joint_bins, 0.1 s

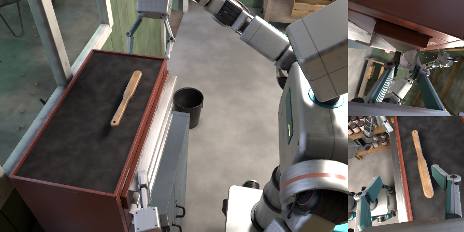R joints 113 18 -66 56 -95 114 -74, 590 -33 1398, 0 69 -72, 100 0 0, 110. L joints 27 32 21 108 -105 105 25, 527 305 1212, 36 -93 -6, 11 -2 99, 26. Torso joints 318. Camera 345 769 1989, 14 -68 -72, -98 -20 0

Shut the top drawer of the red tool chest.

128 128 128 129 128 128 129 195 128 128 128 128 128 128 128 0 128
